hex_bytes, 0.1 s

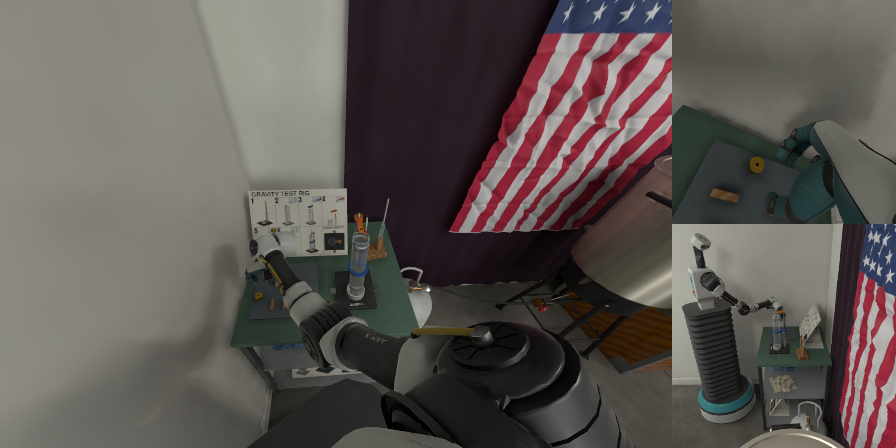R -264 696 460, 0 100 -2, -99 0 15, 42, tips 15 18 124, 24 75 125, 6 76 125, -10 41 66, -21 39 59. Base. Head -33 42. Camera 799, 0 67 74, 100 0 0

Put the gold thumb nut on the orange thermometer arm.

8268478528117F282F8FC800800800800800800800800800800800800800800800800800800800800
